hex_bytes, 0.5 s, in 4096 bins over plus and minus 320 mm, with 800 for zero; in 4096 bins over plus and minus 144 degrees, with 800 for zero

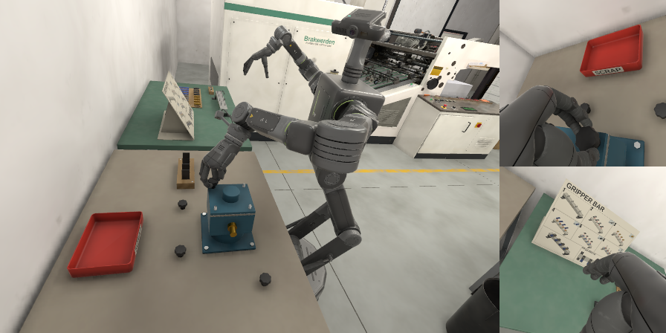R 71 275 1330, 0 100 0, -100 0 2, 96, tips 15 -12 123, 21 106 124, 4 106 125, -13 107 122, -28 104 102. L -56 458 608, -1 100 2, 67 -1 74, 23, tips 16 -27 124, 23 -66 125, 5 -65 125, -10 -43 56, -22 -42 51. Base. Camera 641, 7 54 84, 99 -13 0

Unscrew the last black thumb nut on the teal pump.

7FF8048028008008000008008008008008008008008008008008008008008008008078047FE8037FE4E6EA57F882480E8027E98068007EE806800800800800800800800800800
